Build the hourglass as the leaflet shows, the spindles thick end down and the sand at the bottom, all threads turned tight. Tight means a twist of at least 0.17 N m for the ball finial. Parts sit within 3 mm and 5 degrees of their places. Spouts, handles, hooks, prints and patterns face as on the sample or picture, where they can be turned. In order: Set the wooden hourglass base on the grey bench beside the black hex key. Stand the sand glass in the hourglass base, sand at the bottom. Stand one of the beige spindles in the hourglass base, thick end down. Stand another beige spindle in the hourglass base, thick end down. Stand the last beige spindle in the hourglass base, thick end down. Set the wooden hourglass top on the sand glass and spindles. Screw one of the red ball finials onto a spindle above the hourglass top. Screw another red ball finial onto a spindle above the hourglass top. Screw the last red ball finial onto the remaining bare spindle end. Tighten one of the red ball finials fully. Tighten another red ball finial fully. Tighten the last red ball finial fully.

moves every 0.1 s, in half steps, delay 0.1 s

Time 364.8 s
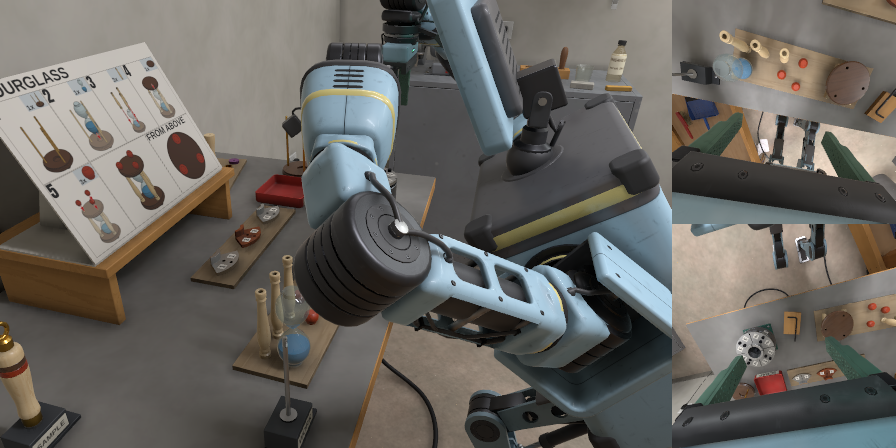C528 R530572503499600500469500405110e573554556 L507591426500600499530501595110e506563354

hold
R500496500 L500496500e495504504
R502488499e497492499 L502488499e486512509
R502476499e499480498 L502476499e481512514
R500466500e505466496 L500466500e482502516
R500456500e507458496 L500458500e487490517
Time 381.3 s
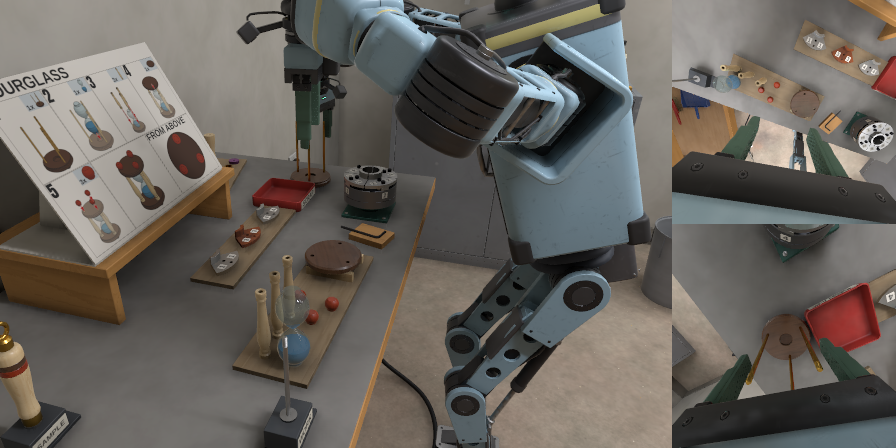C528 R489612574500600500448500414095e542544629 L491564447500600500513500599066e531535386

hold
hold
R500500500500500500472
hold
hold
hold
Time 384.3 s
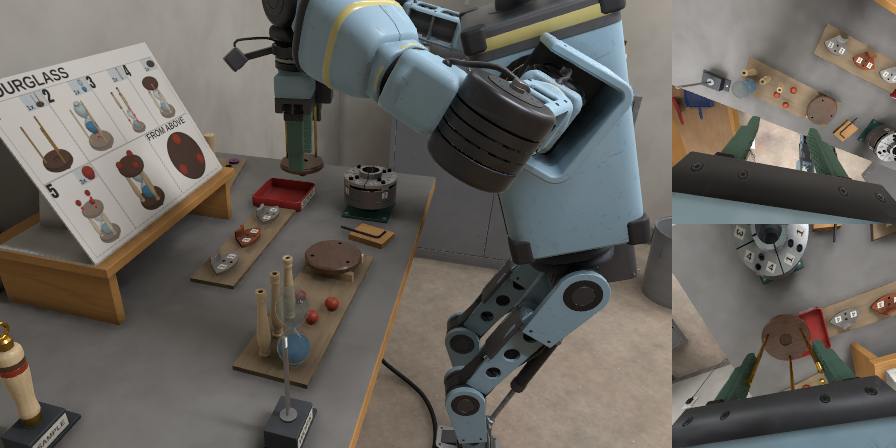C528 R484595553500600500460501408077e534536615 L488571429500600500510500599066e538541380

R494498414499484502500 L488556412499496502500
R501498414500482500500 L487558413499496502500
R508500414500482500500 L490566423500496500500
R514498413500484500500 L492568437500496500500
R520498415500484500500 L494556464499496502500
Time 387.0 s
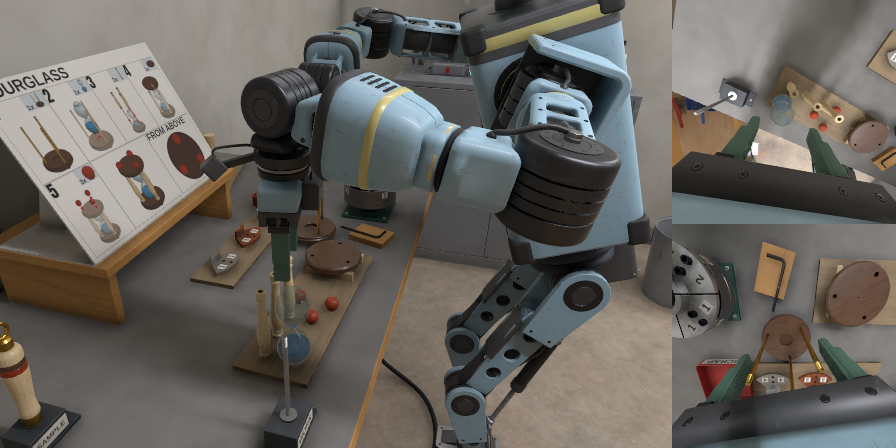C528 R493612503500600500493500400092e522545574 L485596403500600500505500600066e554552372

L510548497
L506556499
L503560500
L500560500
L500550500
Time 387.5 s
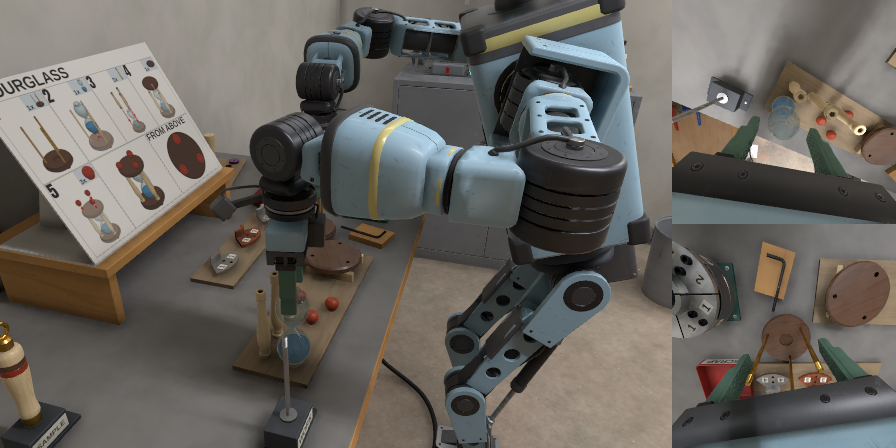C528 R493612503500600500493500400092e522545574 L486611403500600500505500600066e556554371

L501534498
L501518498
hold
hold
hold
L499498502498500499478
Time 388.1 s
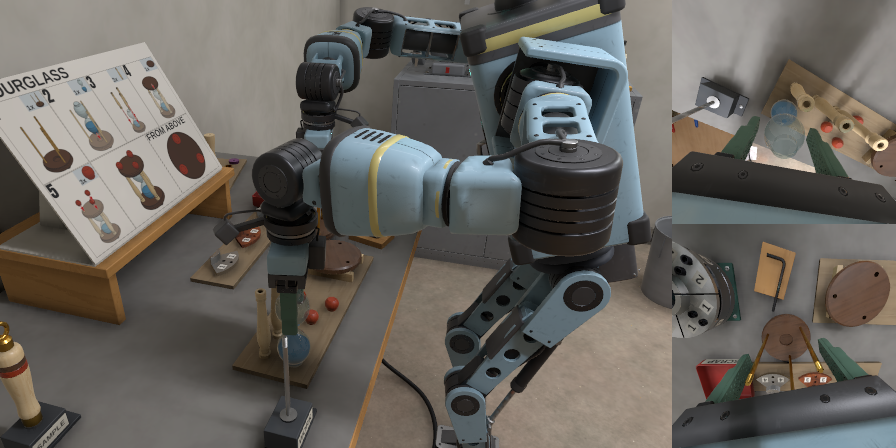C528 R493612503500600500493500400092e522545574 L486617403500600500505500600066e556555371

hold
L500500500500500500500
hold
hold
L500500500500500500494
hold
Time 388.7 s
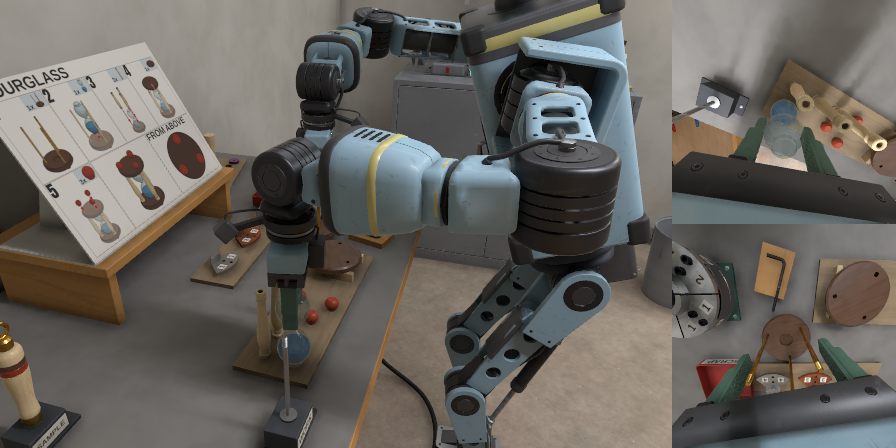C528 R493612503500600500493500400092e522545574 L486617403500600500505500600049e556555371

hold
R500480500 L500480500
R500458500 L500454500
R500440500498502499500 L501424506
R499436502497504498500 L502404511
R496456509491510496500 L499396524
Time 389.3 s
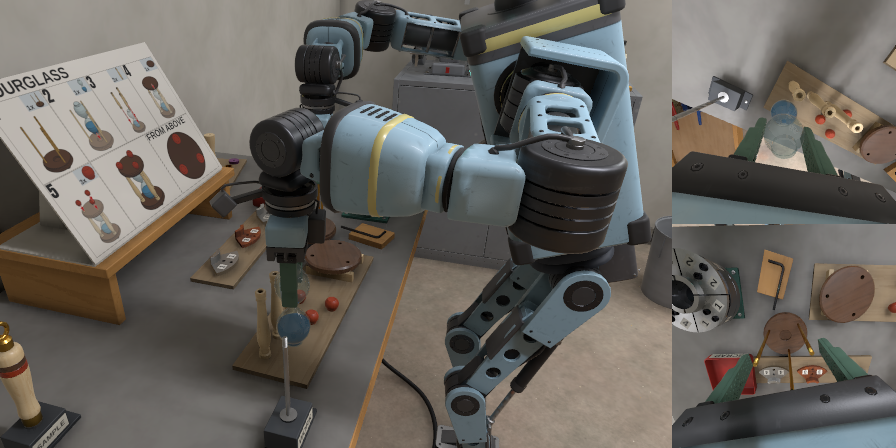C528 R493603503501600499492499400092e522541575 L487605403500600500505500600049e556554371

R490484517485518494518 L500398540
R485502524478524489500 L501410560e461476513
R484506528475530484500 L500422577
R483508530474532481500 L501440593500502500500
R484512528475530479500 L504458602
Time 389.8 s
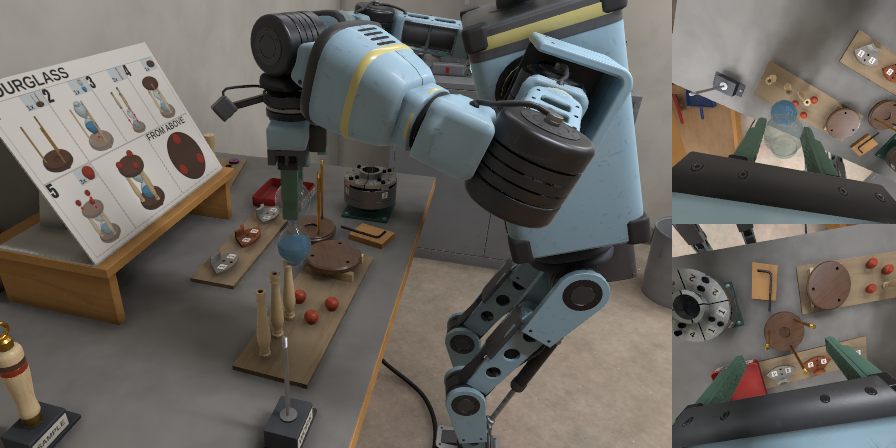C528 R489599509509598480470484406110e523542585 L487580419500600499505501600049e547548374

R483508527475530479500 L503472607
R483508530477530478500 L503482611
R483508530478528476500 L503488611
R483508530478528476500 L503488611503502500500
R483508530477526473500e505522524 L503490611e452434559
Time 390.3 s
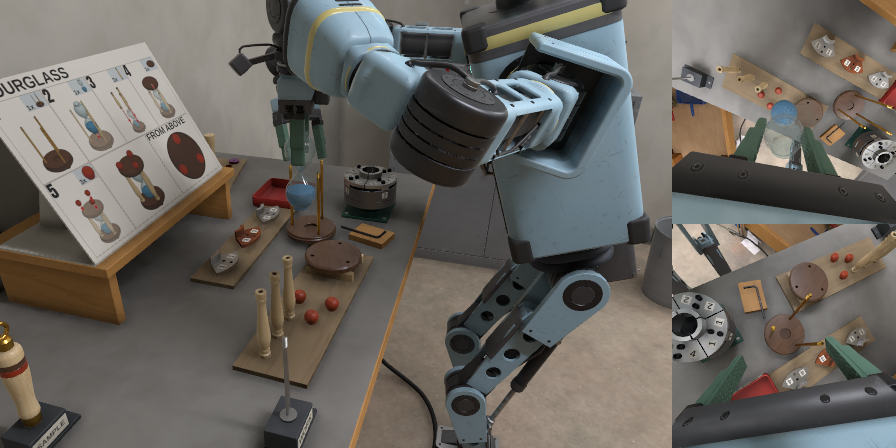C528 R485602517519587455441474423110e525553599 L488574448500600499506501600049e529543386

R484508528479524472500e508536526 L504490612e454426566
R483506530480524470500 L504484612e449450572
R483514530479524467500 L504490612e443472585
R481508526481522469500 L500486612e452468586
R487518525482520467500 L503492611e455474591
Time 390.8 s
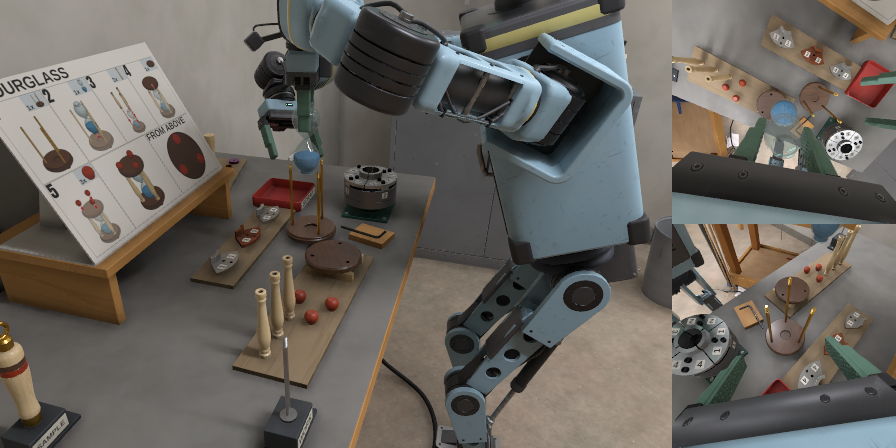C528 R480604525529569434419481445110e528563605 L488571479500600500506500600049e514529405

R488520523482520467500 L503500604e463480587
R490522520484518468500 L504510592
R494518511486512475500 L502520561
R497514500492506484500 L501526528
R501508496496502492500 L500518507
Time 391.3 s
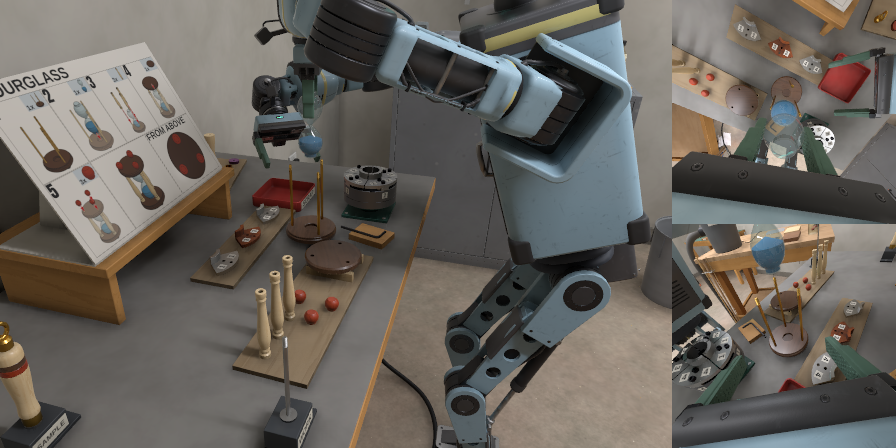C528 R477609530534549420408498460110e529573604 L489573503500600500506500600049e505525427

hold
hold
hold
hold
hold
hold
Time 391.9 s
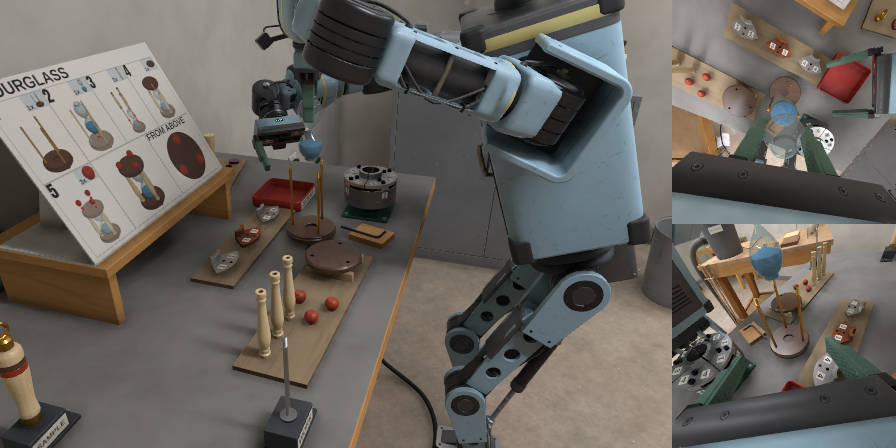C528 R477610530535548419408500460110e529574603 L489575503500600500506500600049e504526428

hold
L499504502500502500500
L499508504
L499512504500502500500
L500514503500502500500
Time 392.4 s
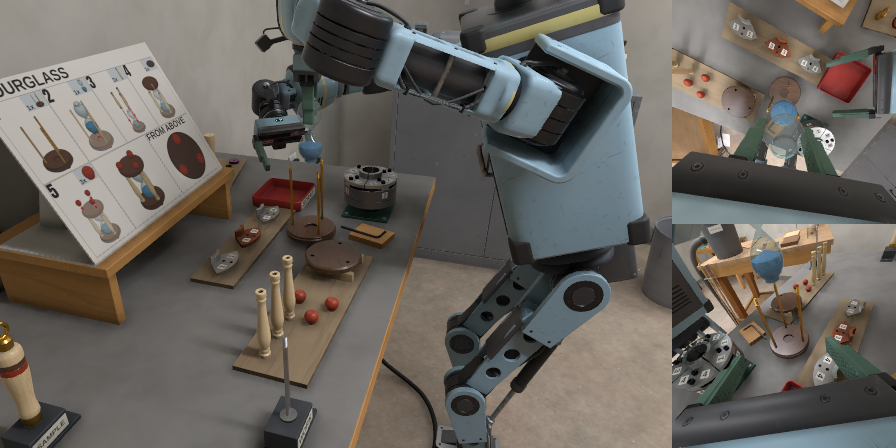C528 R477610530535548419408500460110e529574603 L489576503500600500507500600049e504527428

L500530500
L500548500
L500568500e492528497
L500584500e491534498
L500592500e490540500
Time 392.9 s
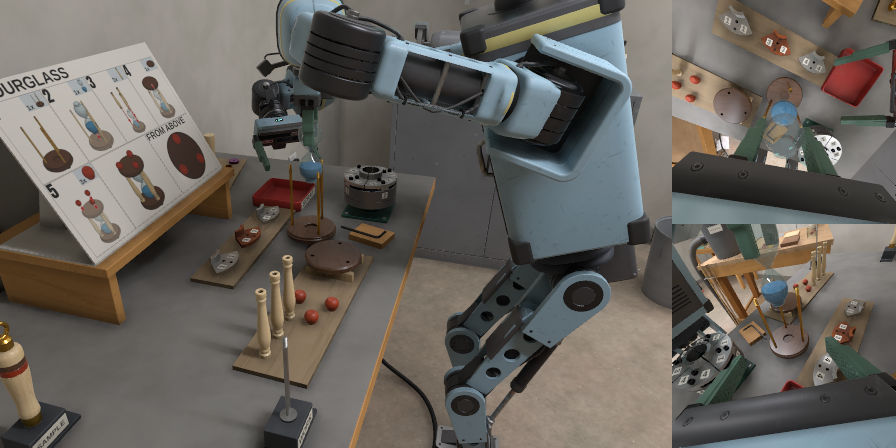C528 R477610530535548419408500460110e529574603 L489589504500600500508500600049e502532428

L500590500e490544500
L500574500e493536500
L500556500
L500538500
L500526500
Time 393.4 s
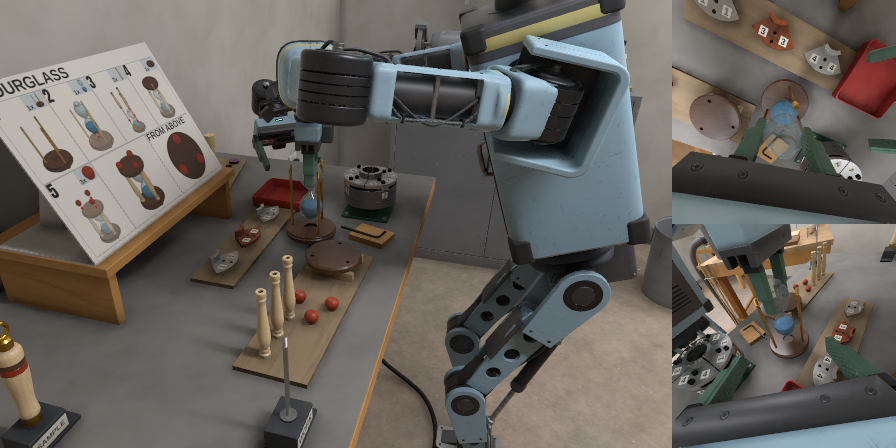C528 R477610530535548419408500460110e529574603 L489610503500600500508500600049e500542428

L500512500
hold
R500500500
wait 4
L499500502
L498504503
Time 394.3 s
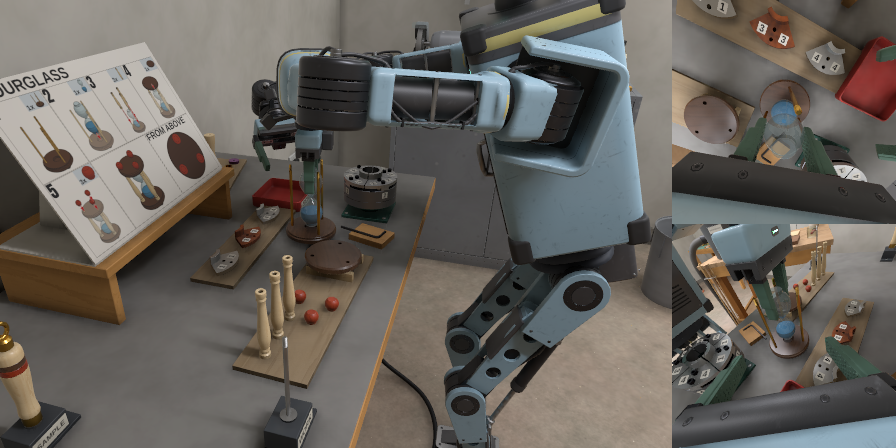C528 R477610530535548419408500460110e529574603 L489612503500600500508500600049e500544428

L498508503
L499508502
L500508500
L500510500
hold
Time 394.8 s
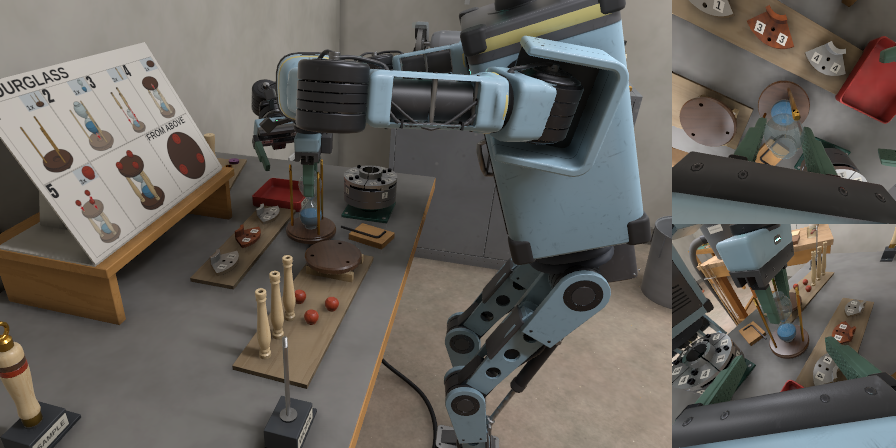C528 R477610530535548419408500460110e529574603 L489615504500600500508500600049e499545429

hold
hold
L501500498500500500511
hold
L500500500
hold
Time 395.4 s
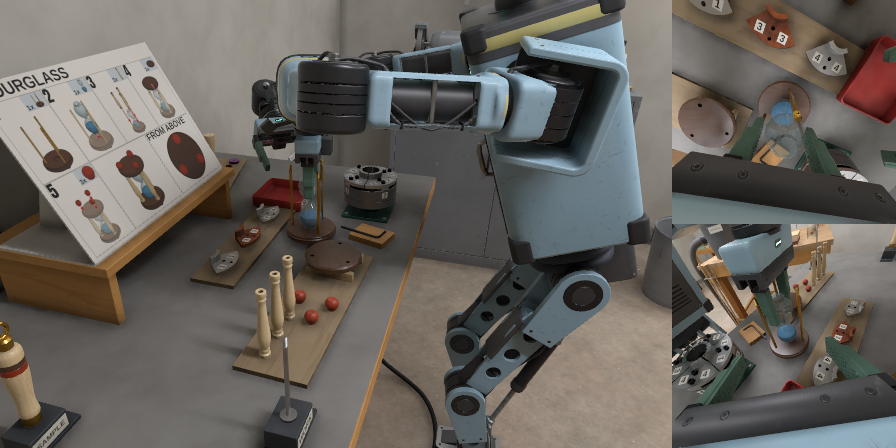C528 R477610530535548419408500460110e529574603 L489615504500600500508500600060e499546429

hold
hold
hold
hold
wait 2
L500488500
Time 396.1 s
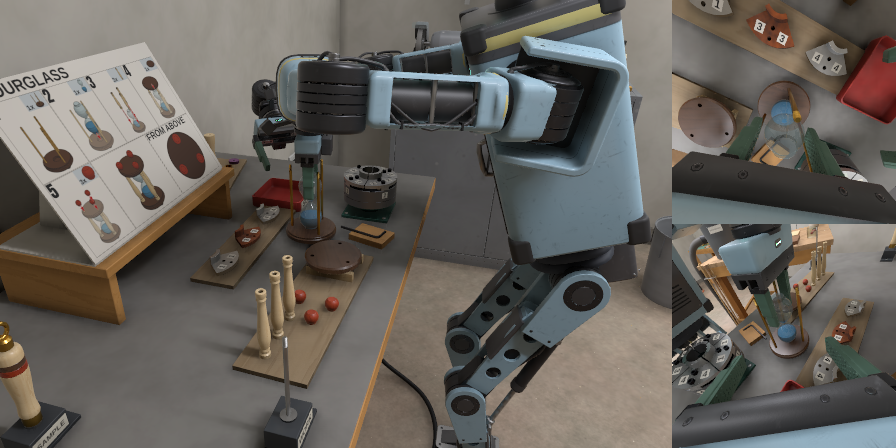C528 R477610530535548419408500460110e529574603 L489615504500600500508500600060e499546429

L500474500
L500452500
L501434498
L500434500e507462498
L501448496
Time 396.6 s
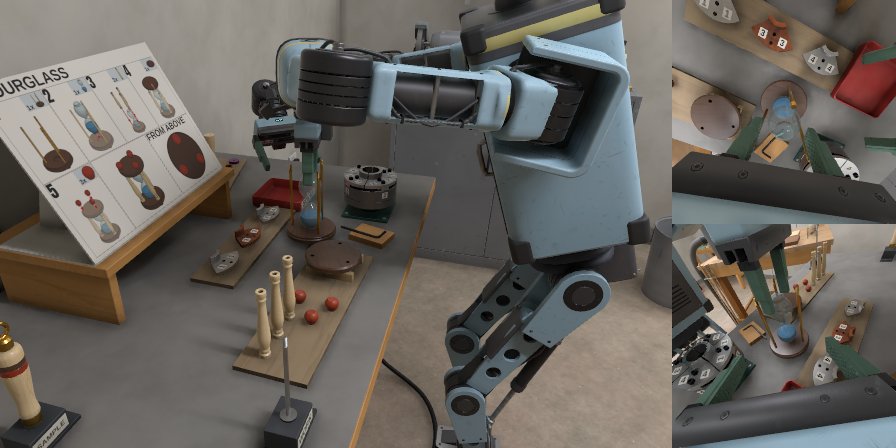C528 R477610530535548419408500460110e529574603 L489605504500600500508500600060e500541428

L499466474500496500500
L495480446500490500471
L492492417500486500500
L490498398500482500500
L491500391500480500500e548506411
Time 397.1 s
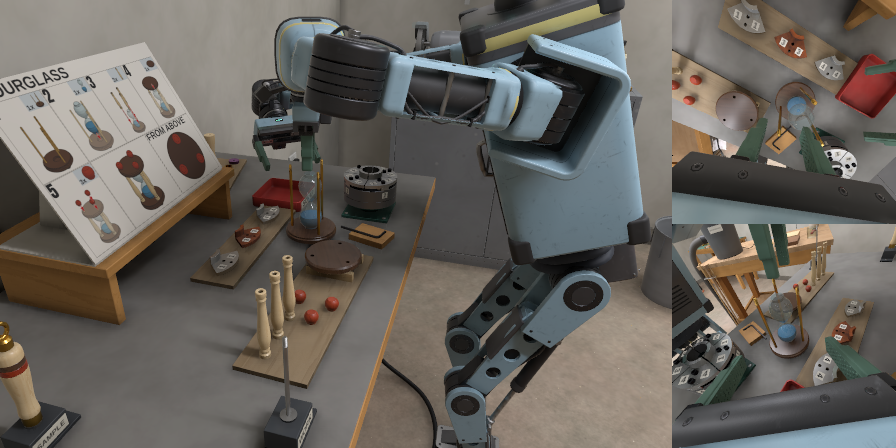C528 R477610530535548419408500460110e529574603 L488597493500600500502500600039e505537418

L492500390498482499500e554508413
L492500390498482499500e558514418
L492502390498482499500e561516423
L491500391500482500500
L491500391500482500500
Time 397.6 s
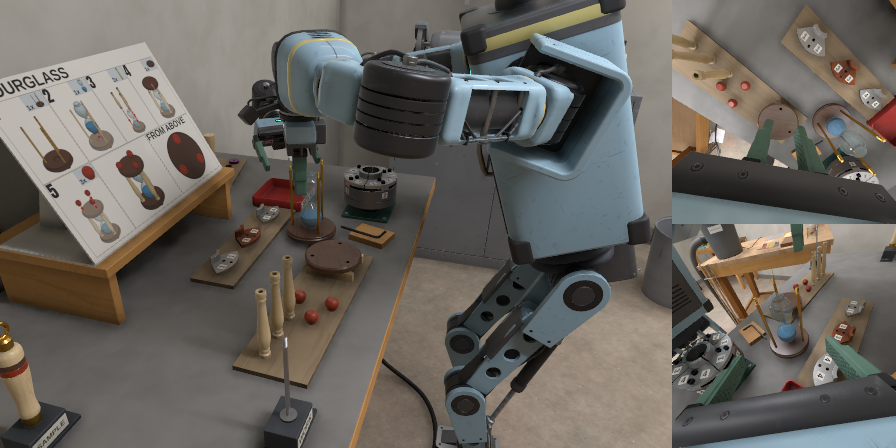C528 R477610530535548419408500460110e529574603 L485597463500600500484500599031e520541394

L491502391500480500500
L491506394497480500500
L493518408497484500500
L493528428500486500500
L495534459500490500500
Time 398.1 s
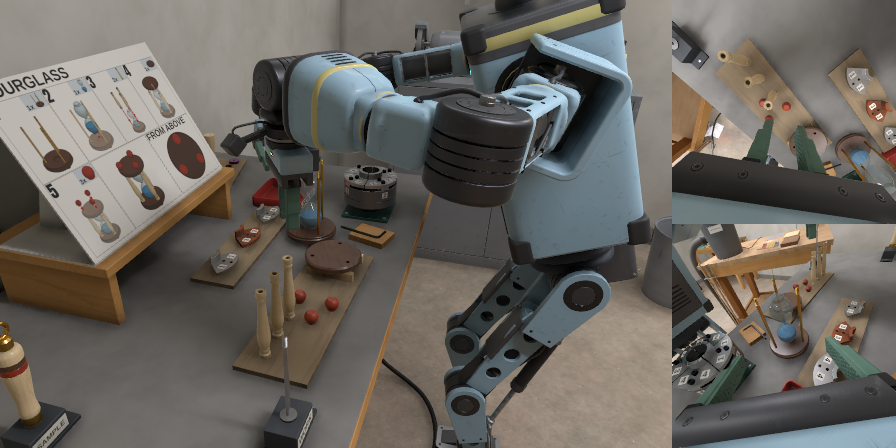C528 R477610530535548419408500460110e529574603 L483599434500600500467500594031e537547380

L499534484
L501520498
L500506500
hold
hold
hold
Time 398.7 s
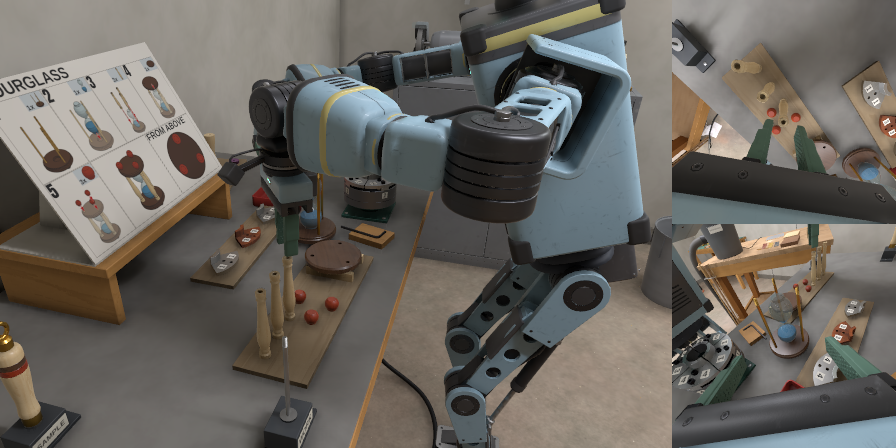C528 R477610530535548419408500460110e529574603 L483605429500600500463500593031e540550378

L500514500
L498528499
L498536499
L500536500
L500530500
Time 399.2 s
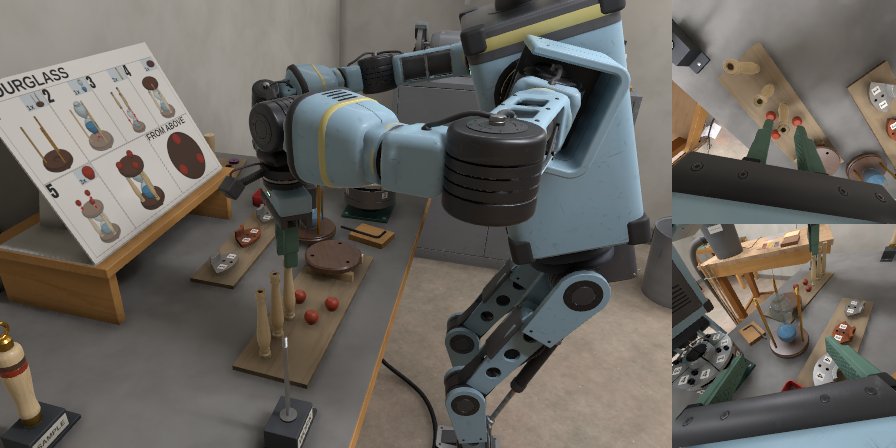C528 R477610530535548419408500460110e529574603 L482611429500600500463500593031e540551378

L500520500
L500510500
hold
hold
hold
L500500500500500500478
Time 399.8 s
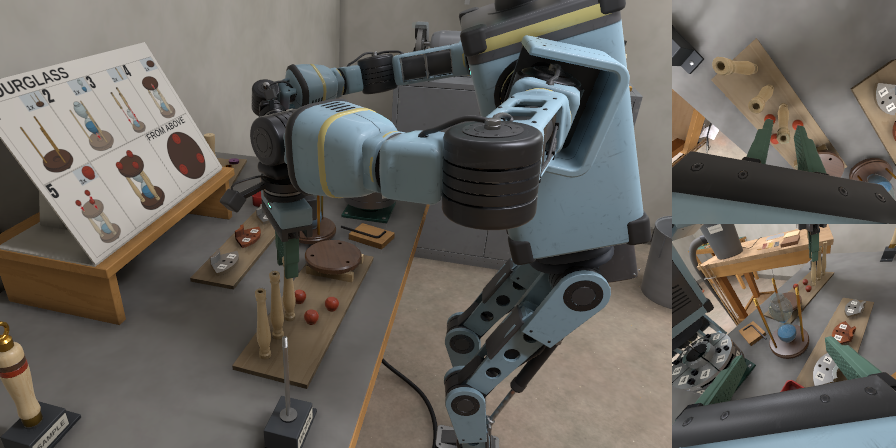C528 R477610530535548419408500460110e529574603 L483615429500600500463500593031e540552378

hold
hold
hold
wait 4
L500488500
L500474500e500488500
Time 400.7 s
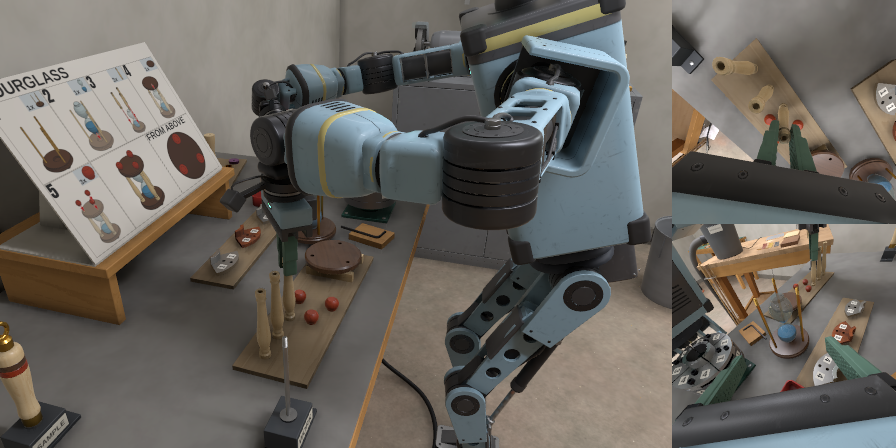C528 R477610530535548419408500460110e529574603 L483615429500600500463500593016e540552378

L500460500
L500446503
L500438520500502500500
L498438543500504500500
L496446569498506499500
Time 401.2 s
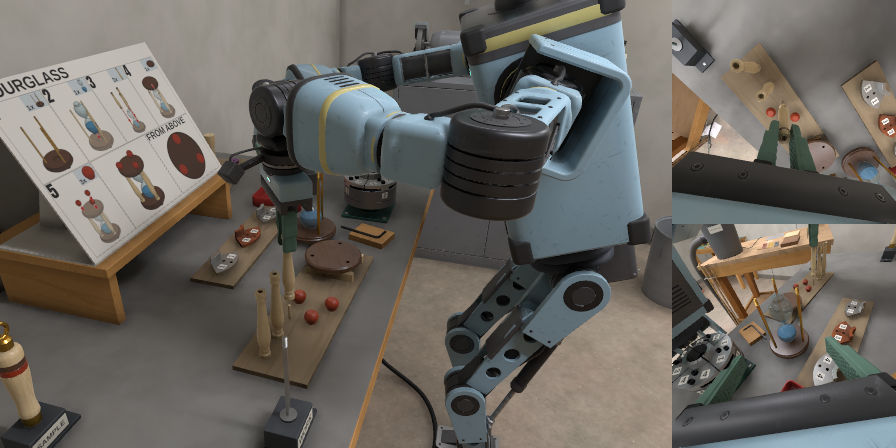C528 R477610530535548419408500460110e529574603 L483603430500600500463500593016e539549378

L496452589500508500500e441466543
L495456598500508500500e439464549
L495460598501508498500e439466557
L497460599501508498500e442464562
L497460599502508501500e447462565
